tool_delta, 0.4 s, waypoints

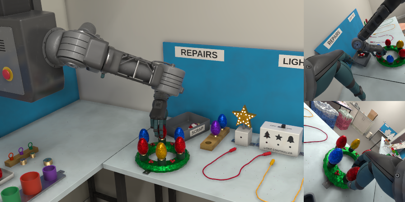R 0 710 1464, -1 100 1, -32 0 -95, 42, tips 15 18 124, 23 74 125, 6 75 126, -10 41 66. L -190 483 1609, 2 100 -2, -99 2 -10, 96, tips 15 12 123, 21 -106 124, 4 -106 125, -13 -107 122. Camera 1610, -2 36 93, 100 6 0

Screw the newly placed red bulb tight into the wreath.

R500500500500500495481t500515497i499491498m500492497r500500498 L500500500
